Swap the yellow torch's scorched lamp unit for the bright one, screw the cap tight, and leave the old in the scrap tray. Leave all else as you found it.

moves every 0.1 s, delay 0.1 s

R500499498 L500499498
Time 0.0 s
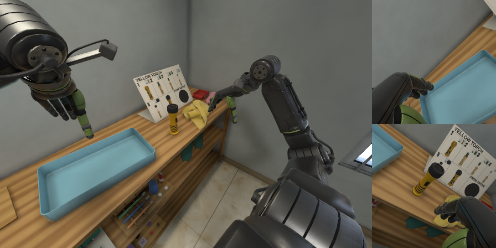C536 R534575371500600500432500574096t515488623i521606624m504606625r487607622l472604602e589580318 L434551322500600500567500426096t515512623i521394624m504394625r487393622l472396602e405523244 E458536

E509500
E531500
R500498499 E563500
E596500
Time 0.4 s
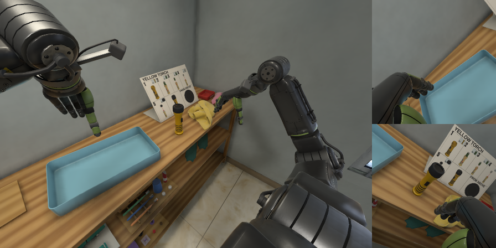C536 R544575368500600500438500578096t515488623i521606624m504606625r487607622l472604602e595580312 L441551326500600500562500422096t515512623i521394624m504394625r487393622l472396602e407523251 E461536

E623500
E640500
E645500
E637500
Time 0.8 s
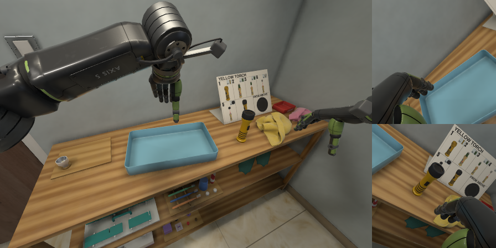C536 R610575327500600500485501599096t515488623i521606624m504606625r487607622l472604602e626580253 L499551342500600500515500401096t515512623i521394624m504394625r487393622l472396602e432524294 E491536

E617500
E586500
E550500
hold
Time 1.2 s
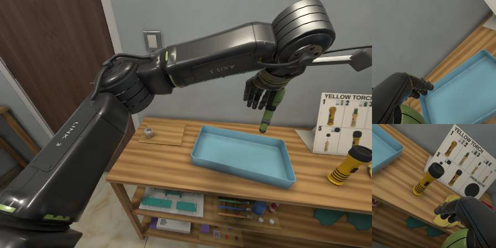C536 R645575264500600499533500595096t515488623i521606624m504606625r487607622l472604602e624580191 L554551329500600500467500406096t515512623i521394624m504394625r487393622l472396602e472524317 E519536

hold
hold
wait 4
Lr500503501
Li501500500m501500500r500525500l501510505
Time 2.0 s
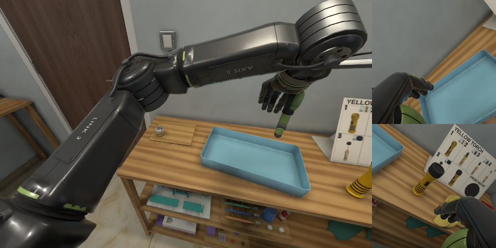C536 R647575257500600499537501593096t515488623i521606624m504606625r487607622l472604602e622580185 L559551326500600500463500407096t515512623i521394624m504394625r487393622l472396602e476524319 E522536

Li502500500m502500500r501555484l504540505
Lr502559458l507562484
Li502500500r503539446l506553457
Lr501513461l503526456
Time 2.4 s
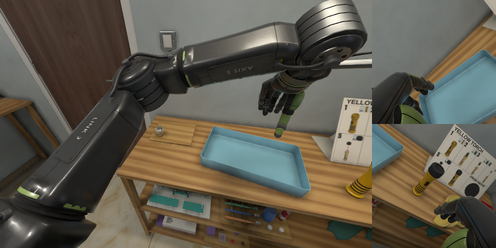C536 R647575257500600499537501593096t515488623i521606624m504606625r487607622l472604602e622580185 L559551326500600500463500407096t515512623i523395624m506394625r488447606l476436607e476524319 E522536

Lr501502483l500503472
Ll500500493
Ll501500498
Rr500498500 Lr500500499l501500498
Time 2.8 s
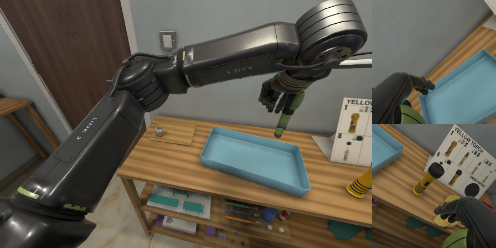C536 R647575257500600499537501593096t515488623i521606624m504606625r487607622l472604602e622580185 L559551326500600500463500407096t515512623i524395624m506394625r490460567l479462562e476524319 E522536

Ri501500500m501500500r500475500l501490505
Ri502500500m502500500r501445484l504460505 Ll500499498
Rr502440459l507438484
Rr503461446l506447457
Ri501500500r501487461l503474456
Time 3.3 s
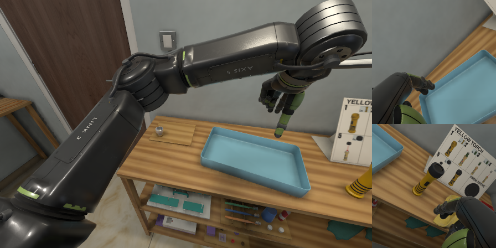C536 R647575257500600499537501593096t515488623i522605624m505606625r488565615l474578610e622580185 L559551326500600500463500407096t515512623i524395624m506394625r490460566l479461560e476524319 E522536

Rr501499483l500497472
Rr500500495l500500493
R498498503t500506501i500491501m500493500l501501496 L496500502t500494501i500509501m500507500
R494497513t500512501i500487501m500488500r500500499 L487506509500499500500t500488501i500515501m500512500e487496503
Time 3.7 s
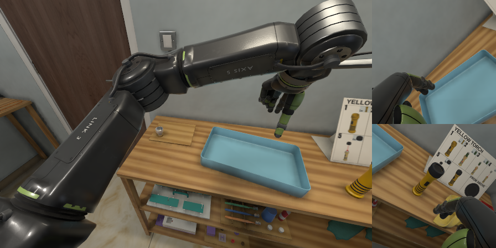C536 R647575257500600499537500593096t515488623i524605624m506606625r490540567l478539562e622580185 L559551326500600500463500407096t515512623i524395624m506394625r490460566l479461560e476524319 E522536

R490495526500499500500t500508501i500493500m500488500 L477512518500498500500t500487501i500514500m500512500e475498507
R486493539500498499500t500506500i500496500m500495500l500500499 L467517526500496499500t500487500i500511500m500512500
R485491546501498499500 L462520530500496499500t500488500i500505500m500512500
R486492544501498500500t500510501i500494501m500497500r500500499l500500498 L463520530500496500500t500494500i500506500m500505500
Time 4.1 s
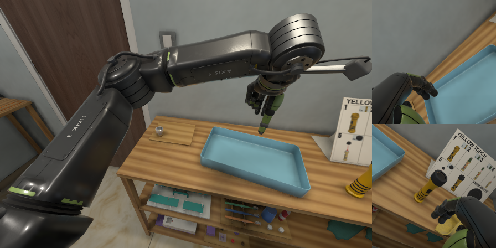C536 R643574268500600499536501593082t515498624i524595625m506594625r490540566l479539560e625569186 L550555334500600500465500406074t515498624i524411625m506407625r490460566l479461560e466524322 E522536

R487493540t500503500i500499500m500499500r500500501l500500499e499414502 L466519527500497500500t500495500m500505500
R487493541501499500500t500510501i500496500m500495500r500500499l500500499e494419516 L466519526500497500500t500494500
R484494546502498500500t500497500i500502500m501500500r500500501l500500501e493435533 L463520529500496500500t500499500m500501500
R483493549502498500500i500501500e493451541 L462522532500496500500t500499500m501501500
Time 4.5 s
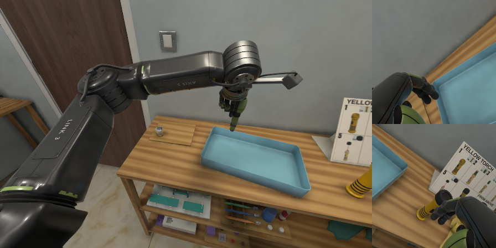C536 R638572285500600498534502594072t515504625i524591626m506592625r490540566l479539559e626534188 L536565346500600500470500405059t515490624i524417625m506415625r490460566l479461560e452531326 E522536

R483493550501498500500t500495499 L461522533500496500500t500501500e468519502
R483493548501497500500 L461522531500496500500t500501500m500501500e470523501
R483493546 L461521530500496500500
R486494539502498501500 L461521531501496500500
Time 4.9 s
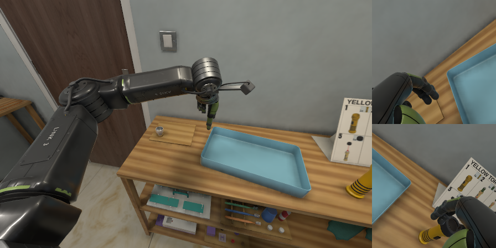C536 R632570305501600498531501595075t515502624i524592626m507592625r490540566l478539560e622516206 L520575359500600500476500403058t515489624i524417625m507416625r490460566l479461560e437539326 E522536

R489495528 L461521531501496500500
R494497515 L461522531500496500500
R497498505 L462522530500496500500
L462521531500496500500
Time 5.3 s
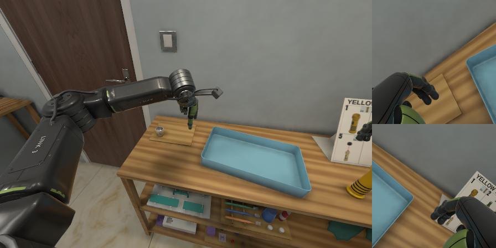C536 R628568318500600499529501596076t515501624i524592626m507592625r490540566l478539560e620512219 L503585373500600500482500402058t515490624i524417625m506416625r490460566l479461560e425546324 E522536

L462521531500496500500
L461522531501496500500
L461522531501496500500
L462522531501496500500
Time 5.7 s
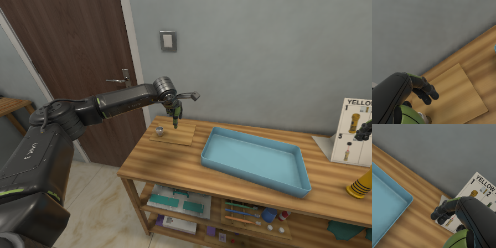C536 R628568319500600500529500596076t515501624i524592626m507592625r490540566l478539560e620512219 L487594387500600500488500401058t515490624i524417625m506416625r490460566l479461560e418551322 E522536

L462521531501496500500
L462521531501496500500
L463521530500496499500
L469517525500497499500
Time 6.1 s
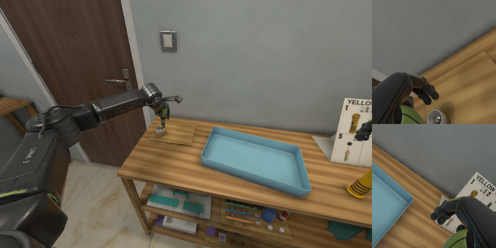C536 R628568319500600500529500596076t515501624i524592626m507592625r490540566l478539560e620512219 L471604401500600500493500400058t515490624i524417625m506416625r490460566l479461560e415555320 E522536

L476512519501497500500
L487506510
L495502503
hold
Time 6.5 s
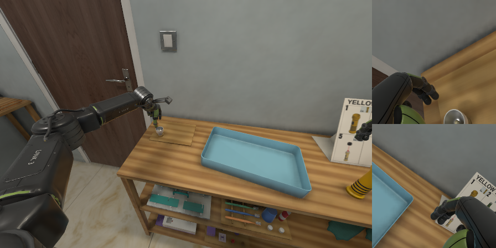C536 R628568319500600500529500596076t515501624i524592626m507592625r490540566l478539560e620512219 L460610409501600500497500400058t515490624i524417625m506416625r490460566l479461560e416558320 E522536

L500498499
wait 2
R500498499
R500498498 L501497498
R500498498
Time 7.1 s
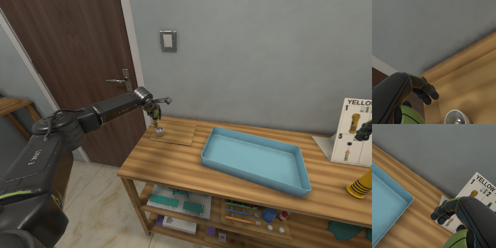C536 R628568319500600500529500596076t515501624i524592626m507592625r490540566l478539560e620512219 L460611410500600500497500400058t515490624i524417625m506416625r490460566l479461560e416558321 E522536

hold
hold
L501509498t500498500i500503500m500502500
L503519497t500496500i500502500
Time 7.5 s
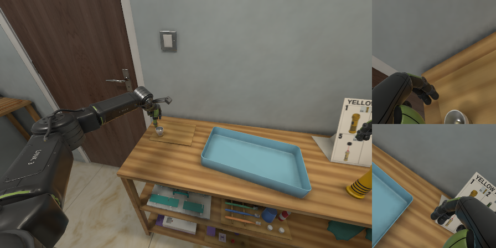C536 R628568318500600500529500596076t515501624i524592626m507592625r490540566l478539560e620512219 L460610409500600500497500400058t515490624i524417625m506416625r490460566l479461560e416558321 E522536

L503522497t500491499i500504500m500504499r500499498l500500498
L502518498t500498500i500501500m500501500r500499500l500500499
L500515499t500494500i500504500m500504500r500500499l500500499
L500513499t500502500i500501500m500501500r500500501l500500501
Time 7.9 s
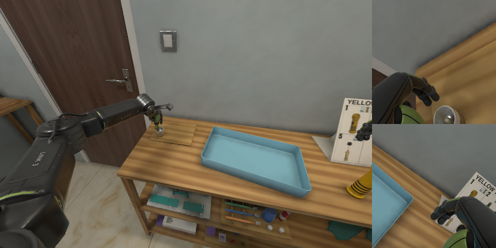C536 R628568318500600500529500596076t515501624i524592626m507592625r490540566l478539560e620512218 L461619409500600500497500400049t515484624i524420625m506420625r490459565l479461559e417561321 E522536

L500507499
Lt500503500i500499500r500500501
hold
Lt500495500i500505500m500504500
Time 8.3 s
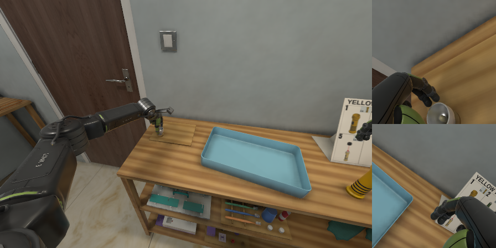C536 R628568318500600500529500596076t515501624i524592626m507592625r490540566l478539560e620512218 L461623409500600500497500400049t515485624i524421625m506421625r490459566l478461559e418563321 E522536

Li500505500
Li500505500m500504500
Lt500496500i500505500m500504500
Li500505500m500504500
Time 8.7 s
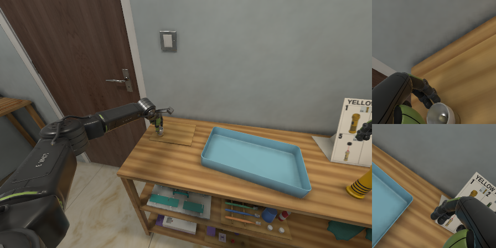C536 R628568318500600500529500596076t515501624i524592626m507592625r490540566l478539560e620512219 L461623409500600500497500400040t515481624i524426625m506425625r490459566l478461560e417563321 E522536

Lt500502500i500499500m500504500
Lt500502500i500499500m500504500
Lm500504500
Lt500498500i500502500m501500500
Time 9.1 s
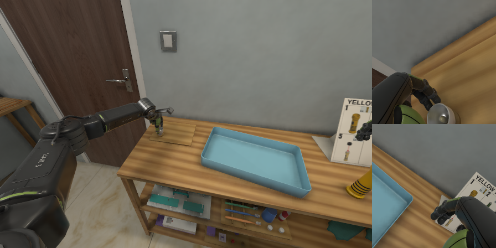C536 R628568318500600500529500596076t515501624i524592626m507592625r490540566l478539560e620512219 L461622409500600500497500400040t515482624i524426625m506429625r490459566l478461560e417563321 E522536

Lt500493499i499504499m500501499r500500499l501500499
Lr500500497l501500497
L499497499m500503499
L499486499t501493500i500504500r500500497
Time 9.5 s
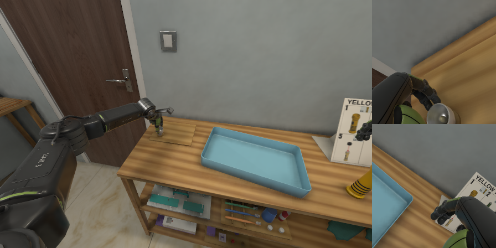C536 R628568318500600500529500596076t515501624i524592626m507592625r490540566l478539560e620512218 L461623409500600500497500400037t515481624i523428625m506429625r490460564l479461558e417563321 E522536

L500474499500501500500t501492499m500504499r500500497l500500498
L500466498t501491499i500505499l501500498
L501465498500501500500t501490498i499506499m500505499r500500497l501499498
L503465495500501500500r500500497l501499498
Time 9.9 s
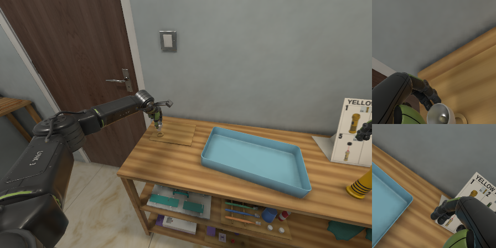C536 R628568318500600500529500596076t515501624i524592626m507592625r490540566l478539560e620512218 L461612409500600500496500400036t515480624i524428625m506430625r490460561l479461555e416559320 E522536

L506467491500501500500m500505499l500500498
L512470485500501500500r500499497l500500498
L517473478500501500500t501489499
L525475470500502500500m500505499l500499499
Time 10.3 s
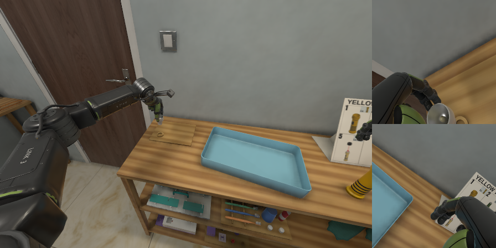C536 R628568318500600500529500596076t515501624i524592626m507592625r490540566l478539560e620512218 L464600405500600500495500400036t515480624i524428625m506430625r491460558l479460553e414554320 E522536

L530477463t501488498i499507499m500506499r499499499l500499499e497489498
L532478460499502500500t501487497m500507498e501486500
L532478460499502500500r499499499l500499499e503489501
L533478460499502500500r500499499
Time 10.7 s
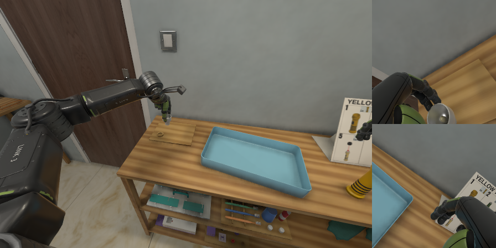C536 R628568318500600500529500596076t515501624i524592626m507592625r490540566l478539560e620512219 L476590391501600501493501400036t515480624i524428626m506430625r490458557l479459552e413549319 E522536

L533477460m500506498
L533478460499502500500
L532479462
L525483469500502501500
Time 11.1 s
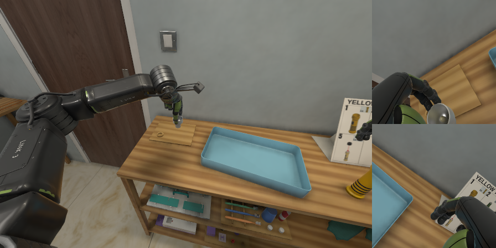C536 R628568318500600500529500596076t515501624i524592626m507592625r490540566l478539560e620512219 L492580372501600500490500401035t515480624i524428626m506430625r490458556l478458551e416545320 E522536

L517487478
L508493488
L502497496
hold
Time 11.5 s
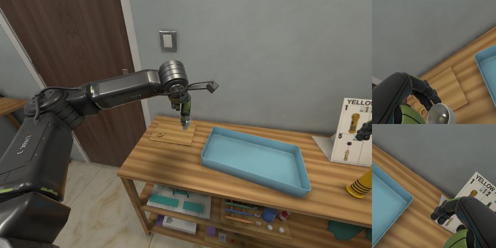C536 R628568318500600500529500596076t515501624i524592626m507592625r490540566l478539560e619512219 L498576364500600501488501401035t515480624i524428626m506430625r490458556l478458551e421542322 E522536

hold
hold
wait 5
R501497497
R505496494500501499500
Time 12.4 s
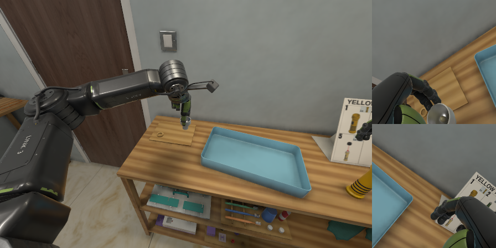C536 R628568318500600500529500596076t515501624i524592626m507592625r490540566l478539560e620512219 L498576364500600500488500401035t515480624i524428626m506430625r490458556l478458551e421542322 E522536

R509494491500502499500 L499499499
R512492487500502500500
R515491483501503500500e500499486
R517490480501504500500e500498483
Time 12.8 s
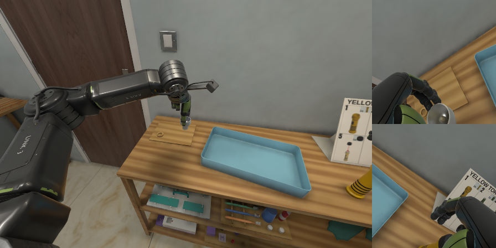C536 R632566315500600500531500595076t515501624i524592626m507592625r490540566l478539560e620512215 L498576364500600500488500401035t515480624i524428626m506430625r490458556l478458551e421542322 E522536

R519489477500504500500e501501482 L499499499
R521489473500505501500e502503479
R521490470500505502500e502505476
R521491468501505502500e502507475
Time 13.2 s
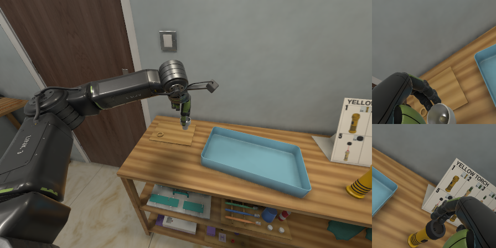C536 R642561304499600501538499592076t515501624i524592626m507592625r490540566l478539560e621513207 L498576364500600500488500401035t515480624i524428626m506430625r490458556l478458551e421542322 E522536

R520494466501504503500e502510474
R518496466501504504500e502513474
R515499466501503505500e503516475
R512502466501502506500e503519476
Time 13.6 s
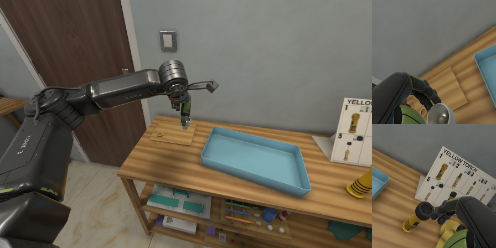C536 R650559290494600503544500590076t515501624i524592626m507592625r490540566l478539560e622517195 L498576365500600500488500401035t515480624i524428626m506430625r490458556l478458551e421542323 E522536

R508505469501501508500e503521478
R504508472501499508500e503524480
R500511477502497508500e504527484
R495513482502495509500e504528488
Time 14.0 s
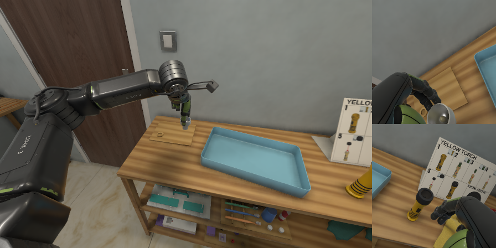C536 R653562279484599506545502589076t515501624i524592626m507592625r490540566l478539560e623527185 L498576365500600500488500401035t515480624i524428626m506430625r490458556l478458551e421542323 E522536

R492514487503493509500
R492515493503493508500
R495516499503494507500e506530503
R499516504503495505500e507531507
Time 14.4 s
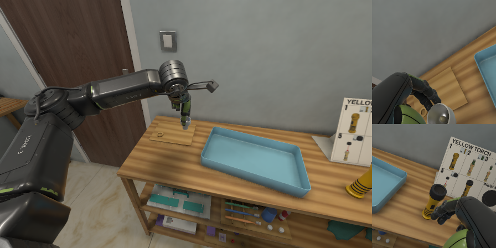C536 R650569274469595508535503593076t515501624i524592626m507592625r490540566l478539560e625540181 L498576365500600500488500401035t515480624i524428626m506430625r490458556l478458551e421542323 E522536

R501517511503496503500
R500516516503496502500e507528518 Le500500499
R498515521502496501500e507522521
R495509526502495499500e506517524
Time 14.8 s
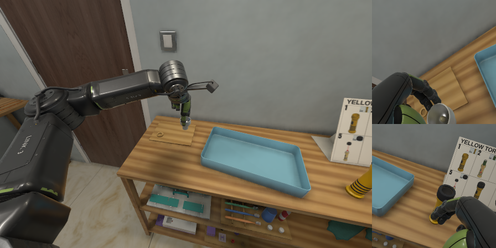C536 R650577279464593510529501596076t515501624i524592626m507592625r490540566l478539560e628554186 L498576365500600500488500401035t515480624i524428626m506430625r490458556l478458551e421542323 E522536

R491507529501493498500e505514527
R490503530501493497500e505511531
R489499531501493496500e504506531
R487496531500492495500e503501532
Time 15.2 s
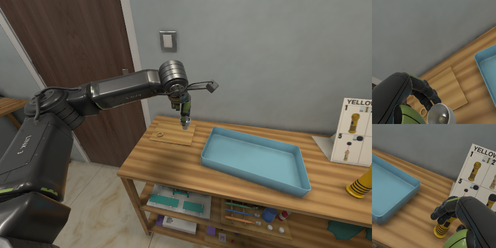C536 R648580290465593508521499598076t515501624i524592626m507592625r490540566l478539560e630560198 L498576365500600500488500401035t515480624i524428626m506430625r490458556l478458551e421542323 E522536

R486492530500492493500e502497531
R485489529500493492500e501493529
R486487527500494492500e500491527
R487485525500494492500e499489526
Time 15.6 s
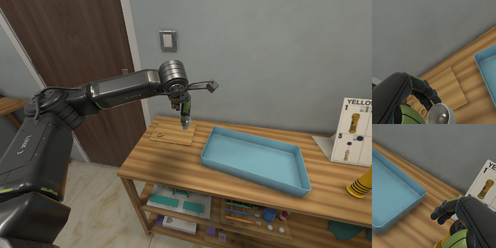C536 R643578303473596504509498600076t515501624i524592626m507592625r490540566l478539560e631559211 L498576364500600500488500401035t515480624i524428626m506430625r490458556l478458551e421542322 E522536

R488484523500494492500e498488524
R489482520500495492500e498486522
R491483516499496492500e497486519 Le500501500
R492484514499497492500e497485518
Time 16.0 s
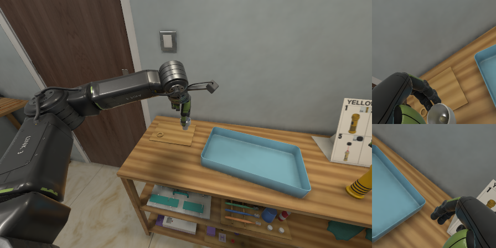C536 R638571314486599502499498600076t515501624i524592626m507592625r490540566l478539560e630554222 L498576364500600500488500401035t515480624i524428626m506430625r490458556l478458551e421542322 E522536

R493485512500497492500e497486515
R494486509500498493500e497488510
R495489506500499495500e497493508
R496490505500499496500e497494507
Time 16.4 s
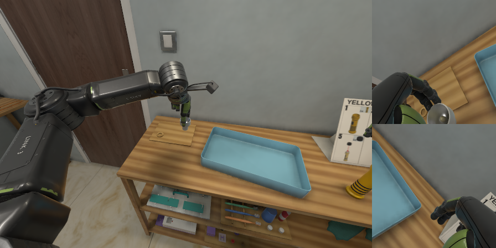C536 R636565319496600500495500600076t515501624i524592626m507592625r490540566l478539560e629548227 L498576364500600500488500401035t515480624i524428626m506430625r490458556l478458551e421542322 E522536

R497492503500499497500e498495507
Re499497503
R499498500
hold
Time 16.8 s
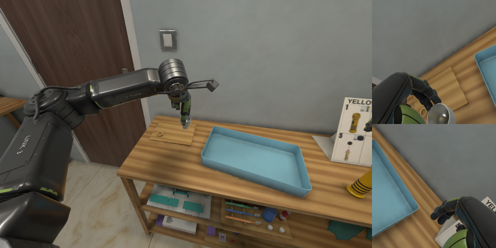C536 R636562321500600500494500600076t515501624i524592626m507592625r490540566l478539560e628545229 L498575364500600500488500401035t515480624i524428626m506430625r490458556l478458551e421541322 E522536

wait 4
R498499499
hold
hold
hold
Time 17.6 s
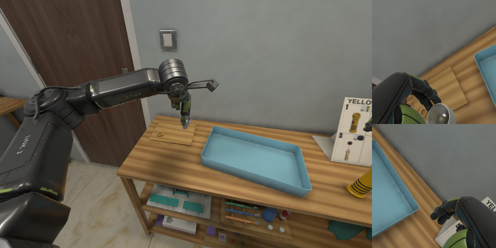C536 R636562321499600500494500600076t515501624i524592626m507592625r490540566l478539560e628545229 L498575364500600500488500401035t515480624i524428626m506430625r490458556l478458551e421541322 E522536

E492501
E469502
E436503
E403504
E382505
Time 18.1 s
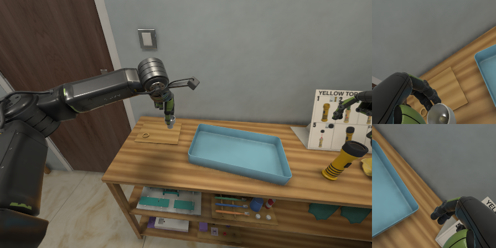C536 R619562341499600500479500598076t515501624i524592626m507592625r490540566l478539560e626545250 L476575362500600500504500400035t515480624i524428626m506430625r490458556l478458551e407541309 E513536

E377506
E391505
E420504
hold
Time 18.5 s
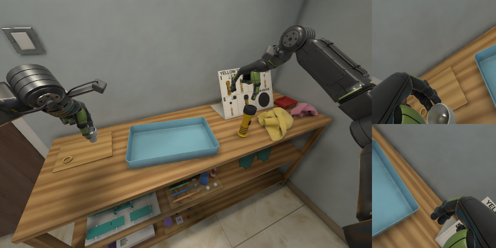C538 R549561384499600500434500575076t515501624i524592626m507592625r490540566l478539560e599544308 L413574335500600500552500414035t515480624i524428626m506430625r490458556l478458551e378541254 E484538

hold
hold
hold
hold
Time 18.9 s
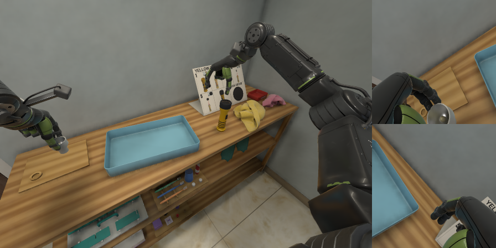C538 R531561389499600500427500568076t515501624i524592626m507592625r490540566l478539560e589544318 L402574325500600500561500420035t515480624i524428626m506430625r490458556l478458551e376541241 E478538

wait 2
Lt500487498i500507498m499506498 B500499500
B501495501
B502489503
B504482505
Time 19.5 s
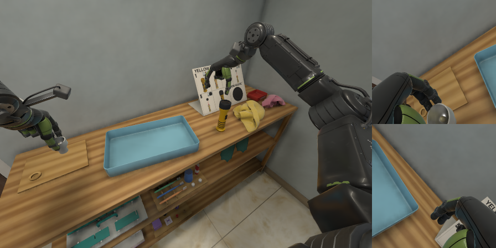C538 R531561389500600500427500568076t515501624i524592626m507592625r490540566l478539560e590544318 L402574325500600500561500420035t514480624i524429625m505431625r490458556l478458551e376541241 E478538

R503500501500500500500 L503498500500500500500 B505475506
B506469507
B507463509
B508458511
